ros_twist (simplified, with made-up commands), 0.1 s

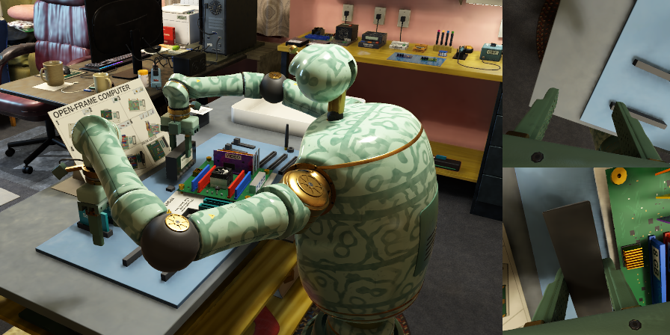R 655 -133 915, 0 0 -100, -99 -17 0, 38. L 442 421 1002, 0 0 -100, 17 -99 0, 63. Base. Camera -240 1086 1595, 42 -80 -44, -88 -47 2

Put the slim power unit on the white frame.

right_twist: {linear: {x: -0.024, y: 0.019, z: 0.206}, angular: {x: 0.00, y: -0.01, z: -0.17}}
right_gripper: {position: 0.028}
left_twist: {linear: {x: 0.000, y: 0.000, z: 0.000}, angular: {x: 0.00, y: 0.00, z: 0.00}}
left_gripper: {position: 0.063}
cmd_vel: {linear: {x: 0.000, y: 0.000}, angular: {z: 0.00}}
